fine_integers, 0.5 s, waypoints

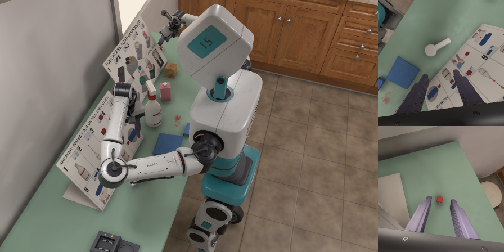R 598 -652 64, 45 -20 -87, -40 -91 0, 44. L 377 169 236, 0 0 -100, 63 78 0, 58. Base. Camera -166 994 1457, 22 -61 -76, -93 -37 3
59783,-65245,6387,28780,-6078,7521,4369,37724,16942,23554,10408,29602,43,5794,0,0,0

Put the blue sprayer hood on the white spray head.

59800,-65303,6443,28783,-6073,7542,4369,34899,10460,20554,13278,28225,-282,5794,1,0,2
